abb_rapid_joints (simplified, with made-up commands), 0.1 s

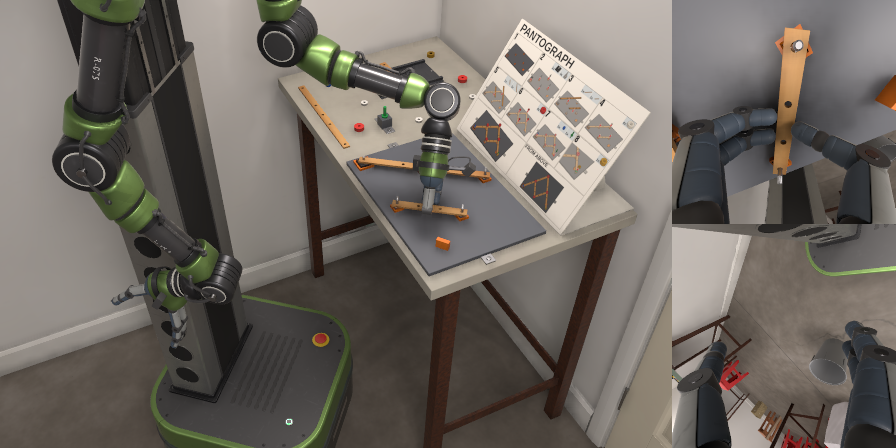R joints -14 -29 63 11 -105 14, -81 -238 718, -52 -11 -85, 85 -6 -52, 126, tips 0 -75 146, 12 74 147, -12 74 147. L joints -3 -2 82 41 -79 89, 431 129 822, -2 -1 -100, 6 -100 1, 14, tips 0 16 128, 12 -15 130, -12 -15 130. Torso joints 779. Base. Camera 608 -1019 1869, -23 69 -69, 96 29 -4
T_ROB_R: MoveAbsJ [-14.0,-28.6,62.9,11.0,-105.4,14.1], v10, fine, tool0;
T_ROB_R: g_MoveTo 126.1;
T_ROB_R: Set_thumb [0.0,-74.8,145.6];
T_ROB_R: Set_index [11.5,73.6,146.7];
T_ROB_R: Set_middle [-11.5,73.6,146.7];
T_ROB_L: MoveAbsJ [-3.1,-2.4,81.8,41.4,-78.8,88.6], v10, fine, tool0;
T_ROB_L: g_MoveTo 14.0;
T_ROB_L: Set_thumb [0.0,15.8,128.1];
T_ROB_L: Set_index [11.5,-15.3,130.2];
T_ROB_L: Set_middle [-11.5,-15.4,130.4];
Set_torso [779.0];
Set_base [0.0,0.0,0.0];

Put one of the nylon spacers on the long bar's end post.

T_ROB_L: g_MoveTo 25.9;
T_ROB_L: Set_thumb [0.0,21.4,128.8];
T_ROB_L: Set_index [11.5,-21.0,130.3];
T_ROB_L: Set_middle [-11.5,-22.1,130.5];
Set_base [0.0,0.1,0.0];
